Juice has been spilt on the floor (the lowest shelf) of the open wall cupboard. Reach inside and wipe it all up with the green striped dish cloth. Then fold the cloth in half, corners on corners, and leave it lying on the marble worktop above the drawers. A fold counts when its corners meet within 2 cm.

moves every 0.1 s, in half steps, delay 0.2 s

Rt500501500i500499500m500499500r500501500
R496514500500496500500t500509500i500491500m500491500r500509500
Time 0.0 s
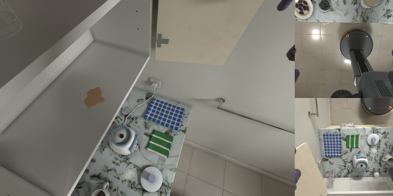C558 R575533317500600500463500407151t522413676i522587676m478587676r478413676e586519223 L499557124500600500537500593151t522588676i522412676m478412676r478588676e547535040

R491536500500490500500t500512500i500488500m500488500r500512500
R485562499500484500500t500511500i500489500m500489500r500511500
R476582499500478500500t500508499i500490499m500490499r500510499e482500464
R471596499500474500500t500505500i500489500m500489500r500511500e484500465
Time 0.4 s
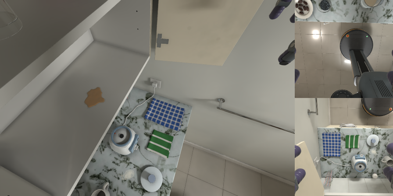C558 R573539317500600500467500405135t522423676i522577676m478577676r478423676e585519221 L499557124500600500537500593151t522588676i522412676m478412676r478588676e547535040

R470602501500474500500t500505500i500489500m500489500r500511500e485502468
R472602502500474500500t500506500i500488500m500488500r500512500e487502473
R473602500500472500500t500508500i500489500m500489500r500511500e488502478
R473602500502472501500t500508500i500489500m500489500r500511500e490502484
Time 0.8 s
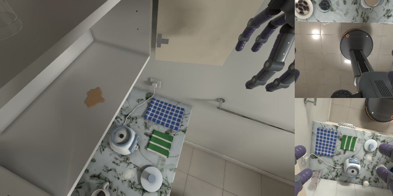C558 R567560317500600500486500401115t522430676i522564676m478564676r478436676e581519214 L499557124500600500537500593151t522588676i522412676m478412676r478588676e547535040

R473602500502472501500t500508500i500488500m500488500r500512500e492504489
R471602499502474501500t500509500i500488500m500488500r500512500e493504496
R471602499500474500500t500509500i500488500m500488500r500512500e493504501
R473602500500472500500t500509500i500488500m500488500r500512500e494504508
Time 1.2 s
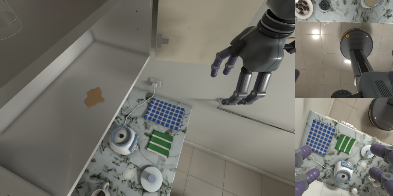C558 R561583317500600500508500400091t522440676i522551676m478551676r478449676e579520211 L499557124500600500537500593151t522588676i522412676m478412676r478588676e547535040

R472602502502472501500t500509500i500489500m500489500r500511500e494504512
R472602502502474501500t500512500i500495500m500495500r500505500e494504517
R471602499502474501500t500512500i500496500m500496500r500504500e487508521
R471604499502472501500t500512500e467520517
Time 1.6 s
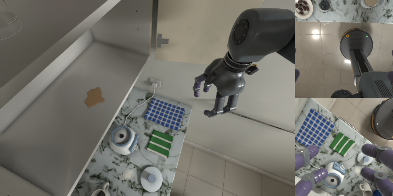C558 R555606317500600500529500404066t522452676i522537676m478537676r478463676e577521213 L499557124500600500537500593151t522588676i522412676m478412676r478588676e547535040

R471604499500472500500t500507499i500486497m500486497r500514497e467522521
R471602499500474500500t500503500i500499500m500499500r500501500
R472602502502474501500t500501500
R475604501502472501500
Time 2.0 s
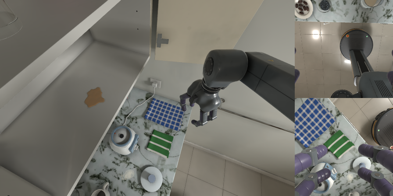C558 R548629317501600499548499412046t522465676i522530675m478530675r478470675e571525218 L499557124500600500537500593151t522588676i522412676m478412676r478588676e547535040

R475602501501472503500
R472602502501474503500
R470602501502474501500
R470602501502472501500
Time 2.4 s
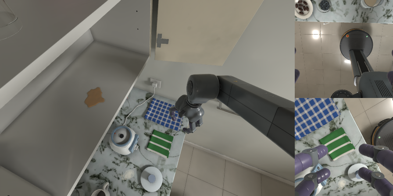C558 R543652317500600499565499424049t522465676i522534676m478534676r478466676e568529227 L499557124500600500537500593151t522588676i522412676m478412676r478588676e547535040

R470602501502472501500
R471602499502474501500
R472602502501474503500
R472602502501472503500
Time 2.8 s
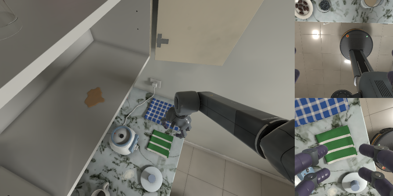C558 R536675317501600499580499440050t522465676i522534676m478534676r478466676e565537239 L499557124500600500537500593151t522588676i522412676m478412676r478588676e547535040

R472600502502472501500
R477584502502478501500
R484562501502484501500
R491536500501490503500
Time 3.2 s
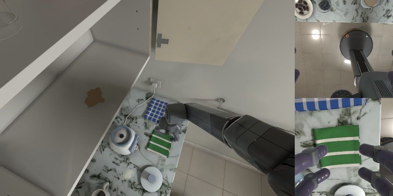C558 R530697317501600499590499457050t522465676i522534676m478534676r478466676e561549251 L499556124500600500537500593151t522588676i522412676m478412676r478588676e547535040

R496512498
hold
hold
R500502500e490504493
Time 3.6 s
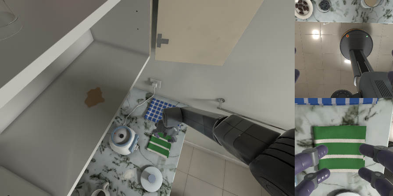C558 R528704317500600500593500463050t522465676i522534676m478534676r478466676e560555256 L499557124500600500537500593151t522588676i522412676m478412676r478588676e547535040

R496520496e473518486
R489542490e459534484
R483564485e446552477
R482576482e440566472
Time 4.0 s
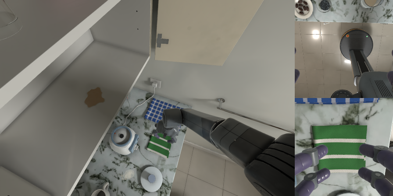C558 R528707316500600499593500463050t522465676i522534676m478534676r478466676e557556254 L499556124500600500537500593151t522588676i522412676m478412676r478588676e547535040

R485572481e448564474
R487560487e463556481
R493548492e477542488
R498540495e485534495
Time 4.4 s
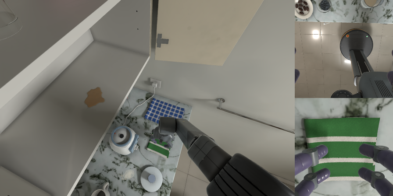C558 R524722313500600499593499463050t522465676i522534676m478534676r478466676e545570249 L499557124500600500537500593151t522588676i522412676m478412676r478588676e547535040

R500532500502500501500e488530496
R500530500e490528497
R500518500
R501514498t500504500i500496500m500496500r500504500
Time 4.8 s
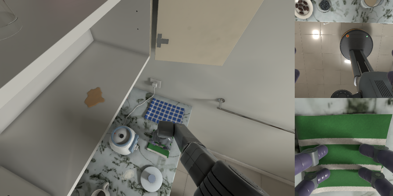C558 R523731312500600500593500463050t522466676i522534676m478534676r478466676e541579247 L499557124500600500537500593151t522588676i522412676m478412676r478588676e547535040

Rt500505500i500495500m500495500
Rr500505500
Rt500505500i500496500m500496500r500504500
Rt500505500i500496500m500496500r500504500
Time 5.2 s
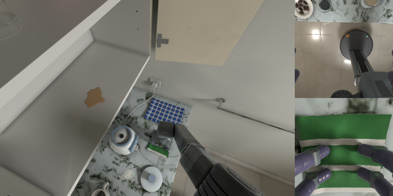C558 R523731312500600500593500463043t522469676i522531676m478531676r478469676e540580247 L499557123500600500537500593151t522588676i522412676m478412676r478588676e547535040

Ri500496500m500496500r500504500
Rt500504500r500504500
Rt500504501i500496501m500496501r500504501
Rt500504501
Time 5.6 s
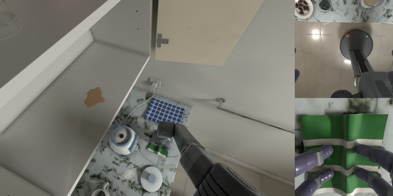C558 R523731312500600500593500463034t522474676i522527675m478527675r478473675e540580247 L499557123500600500537500593151t522588676i522412676m478412676r478588676e547535040

Rt500505500i500497501m500497501r500504501
Rt500506499i500496500m500496500r500505500
Rt500506500i500495500m500496500r500505500
Rt500505500m500496500r500505500
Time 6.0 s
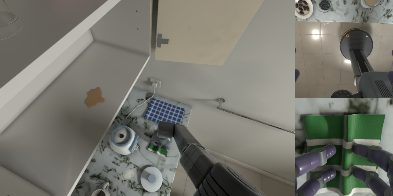C558 R523731312500600500593501463025t522479676i522524676m478524676r478477676e540580247 L499557123500600500537500593151t522588676i522412676m478412676r478588676e547535040

Rt500504500i500496500m500496500r500504500
Rt500504501i500496501m500497501r500504501
Rt500504501m500497501r500504501
Rt500504501i500497501m500497501
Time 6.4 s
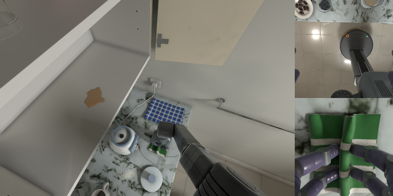C558 R523731312500600500593501463013t522486675i522518675m478519675r478483675e540580247 L499557123500600500537500593151t522588676i522412676m478412676r478588676e547535040

Rt500506499i500495500m500496500r500505500
Rt500506499i500495500m500495500r500505500
Rt500506500i500495500r500505500
Rt500501500i500499500m500499500r500501500
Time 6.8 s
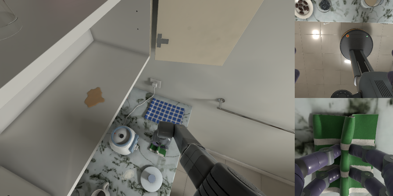C558 R523730312499600501593501463005t522491676i522515676m478516676r478486676e540580247 L499557123500600500537500593151t522588676i522412676m478412676r478588676e547535040

Rt500512494i500482492m500483493r500517492
Rt500524487i500466482m500467483r500533482
Rt500532480i500455472m500456473r500544472
Rt500531481m500459475r500540475
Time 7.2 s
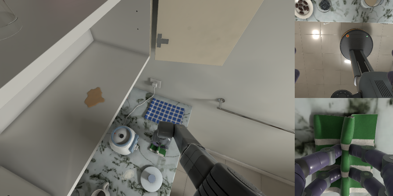C558 R523731312500600501593501463003t522493676i522515676m478514675r478490675e540580247 L499557123500600500537500593151t522588676i522412676m478412676r478588676e547535040

Ri500456473
Rr500539475
hold
hold
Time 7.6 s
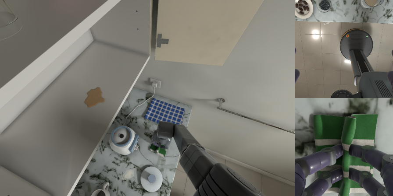C558 R523731312500600501593500463001t522494675i522514675m478512675r478492674e540580247 L499557123500600500537500593151t522588676i522412676m478412676r478588676e547535040

hold
hold
hold
hold
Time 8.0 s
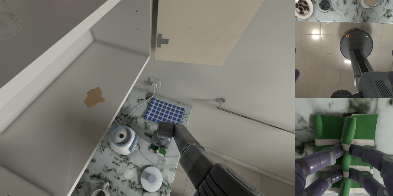C558 R523731312500600501593500463001t522494675i522514675m478512675r478492674e540580247 L499557123500600500537500593151t522588676i522412676m478412676r478588676e547535040

hold
hold
hold
hold
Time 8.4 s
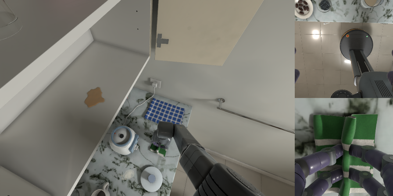C558 R523731312500600501593500463001t522494675i522514675m478512675r478492674e540580247 L499557123500600500537500593151t522588676i522412676m478412676r478588676e547535040

hold
hold
R504492497e496496491
R504468497499500502500e491480473
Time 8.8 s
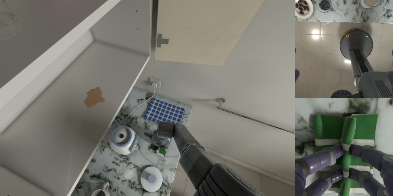C558 R523731312500600501593500463001t522494675i522514675m478512675r478492674e540580247 L499557123500600500537500593151t522588676i522412676m478412676r478588676e547535040

R502442501502500505500e486470457
R498424499502500505500e482468442
R496418498502498505500e486468444
R495418497502498505500
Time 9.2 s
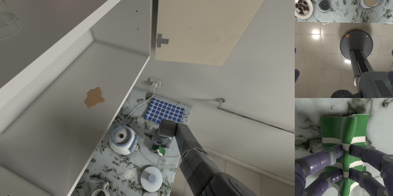C558 R524722312498600501593503463001t522494676i522514675m478512675r478492674e538576241 L499556125500600500537500593151t522588676i522412676m478412676r478588676e547535040

R489412499504500506500
R484406501503502508500
R479402498503500508500
R475402496503500508500
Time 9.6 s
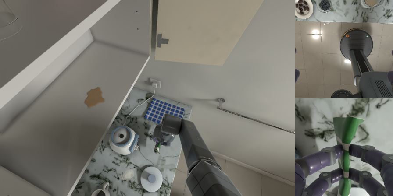C558 R521703312492600504593509463001t522493676i522514675m478512675r478492674e538566230 L499557124500600500537500593151t522588676i522412676m478412676r478588676e547535040

R473400495504500511500
R473398495504500511500e530444468
R475400496502500510500e531446469
R474400498502500510500e527456464
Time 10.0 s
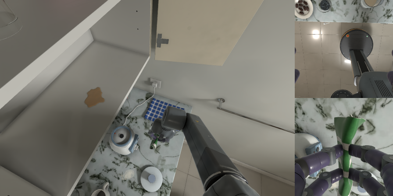C558 R515681311485599507592517463001t522493676i522514675m478512675r478492674e542553221 L499557124500600500537500593151t522588676i522412676m478412676r478588676e547535040

R476402499504500511500e525462463
R475402496504500511500e525466463
R473400495504500511500e525468463
R474398494504500511500e538458474
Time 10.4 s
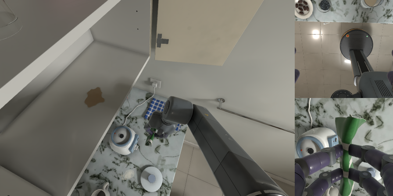C558 R510658311477597510590525464001t522493676i522514675m478512675r478492674e548543213 L499557124500600500537500593151t522588676i522412676m478412676r478588676e547535040

R474400494505500512500e549452482
R476400495504498513500e558450487
R479400494504498515500e558454487
R477400493505500516500e549464478
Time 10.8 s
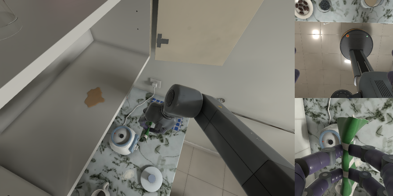C558 R503636309469594514587534465001t522493676i522514675m478512674r478491675e557534206 L499557124500600500537500593151t522588676i522412676m478412676r478588676e547535040

R476402490507500517500
R477400488507500517500e545474473
R478400486506500519500e547474477
R479400487506500519500e545476478
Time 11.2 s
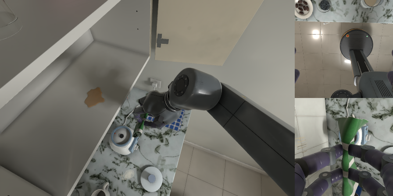C558 R498614308457589518582546467001t522493676i522514675m478511674r478491675e567526201 L499557124500600500537500593151t522588676i522412676m478412676r478588676e547535040

R480404490506500519500e546478481
R480410490506498519500r500540474e540484482
R484430492506498514500i500457474e528490485
R489450495504500511500
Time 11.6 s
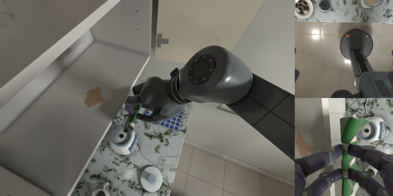C558 R493592305446581522575559470001t522493676i522514675m478511674r478491675e577520196 L499557124500600500537500593151t522588676i522412676m478412676r478588676e547535040

R493474496
hold
R499500502
hold
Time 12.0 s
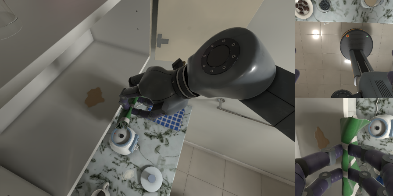C558 R491582304441577524571564471001t522493676i522513675m478511674r478491675e581519193 L499557124500600500537500593151t522588676i522412676m478412676r478588676e547535040

hold
hold
hold
hold
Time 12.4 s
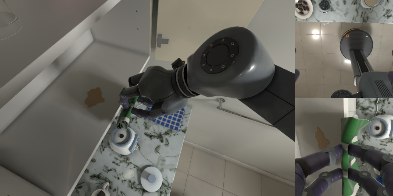C558 R491583304441577524571564471001t522493676i522513675m478511674r478491675e581519194 L499557124500600500537500593151t522588676i522412676m478412676r478588676e547535040

hold
hold
R483508507504500506500
R462516517505500512500
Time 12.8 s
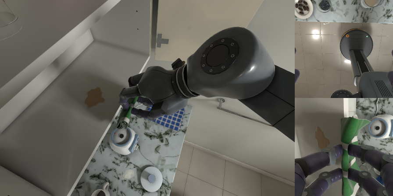C558 R491582304441577524571564471001t522493676i522513675m478511674r478491675e581519194 L499557124500600500537500593151t522588676i522412676m478412676r478588676e547535040

R444524523507500517500
R432528528508500520500e474510529
R435528527507500517500e462516526
R442524522505500512500e459518520
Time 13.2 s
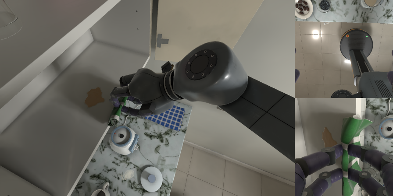C558 R481586308434570526565571474001t522493676i522513675m478511674r478491675e581519198 L499557124500600500537500593151t522588676i522412676m478412676r478588676e547535040

R453520519e455524513
R456518516e459524515
R456516516m500461476
R456516516
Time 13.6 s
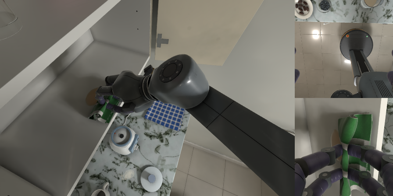C558 R469591313430565528561576476001t522493676i522513675m478511674r478491675e571523203 L499557124500600500537500593151t522588676i522412676m478412676r478588676e547535040

R457516505
R459512493
R462512487
R466512492
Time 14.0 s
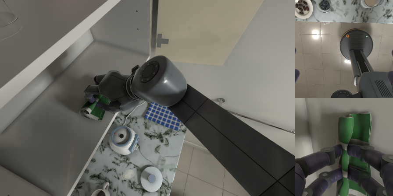C558 R460593315429565528560576476001t522492676i522513675m478511674r478491675e564528207 L499556124500600500537500593151t522588676i522412676m478412676r478588676e547535040

R479512514
R495512536
R504512549
R504512549
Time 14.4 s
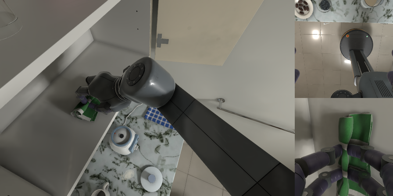C558 R454593315429565529560576476001t522492676i522513675m478511674r478491675e561530208 L499557123500600500537500593151t522588676i522412676m478412676r478588676e547535040

R495512531
R485512508
R476510486 L497500501
R468512470
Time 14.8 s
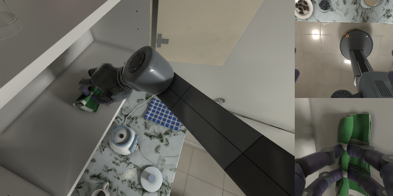C558 R454593322429565528560576476001t522492676i522513675m478511674r478491675e560532214 L499556124500600500537500593151t522588676i522412676m478412676r478588676e547535040

R464512464
R468510470
R480512499
R493512528
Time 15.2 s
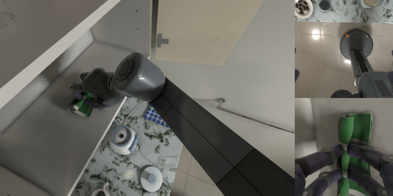C558 R449593317429565529560576476001t522492676i522513675m478511674r478490675e558533212 L499556124500600500537500593151t522588676i522412676m478412676r478588676e547535040

R502512546
R503512551
R499512542e486518520
R490510524e481520506
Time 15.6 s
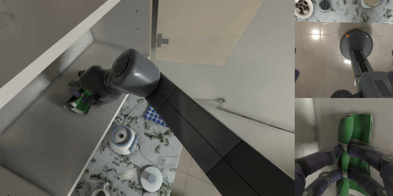C558 R447593322429565528560576476001t522492676i522513675m478511674r478491675e556535215 L499556123500600500537500593151t522588676i522412676m478412676r478588676e548535040

R479510496
R472512475
R467512463501500503500
R469512464
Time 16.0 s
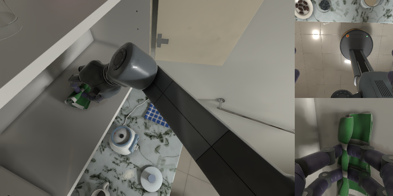C558 R446593324429565529560576476001t522492676i522513675m478511674r478491675e553538217 L499556124500600500537500593151t522588676i522412676m478412676r478588676e547535040

R477512488
R486512515
R494512538
R500512549
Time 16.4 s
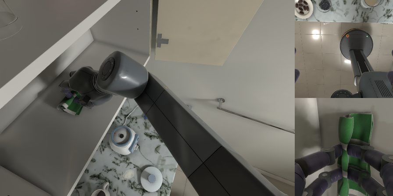C558 R441593320429564529560577476001t522492676i522513675m478511674r478491675e552539214 L499556123500600500537500593151t522588676i522412676m478412676r478588676e547535040

R500512549e489520530
R496512538e481528520
R487512509e482520500
R476512481
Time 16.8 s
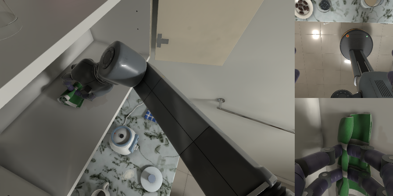C558 R440593328429564529560577476001t522492676i522513675m478511674r478490675e550542220 L499556124500600500537500593151t522588676i522412676m478412676r478588676e547535040

R468512466
R466512465
R470512480
R479512503
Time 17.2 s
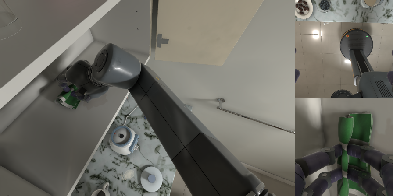C558 R436593325429564529560577476001t522492676i522513675m478511674r478490675e547545218 L500556124500600500537500593151t522588676i522412676m478412676r478588676e547535040

R489512526
R498512544
R502512550
R503512547
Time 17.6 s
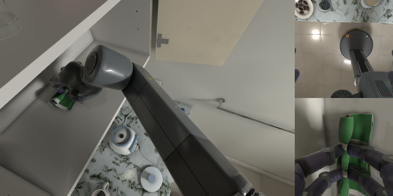C558 R433593325429564529560576476001t522492676i522513675m478511674r478491675e545548220 L499556123500600500537500593151t522588676i522412676m478412676r478588676e547535040

R503512530e495516518
hold
hold
hold
